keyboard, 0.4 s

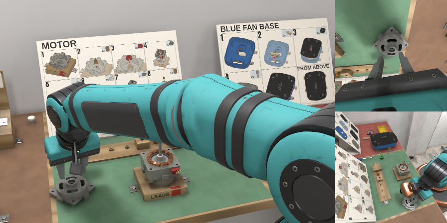R -214 589 761, -16 94 31, -88 1 -47, 40. Camera 655, 1 49 87, 100 -2 0

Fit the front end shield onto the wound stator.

> a1 f1 s1
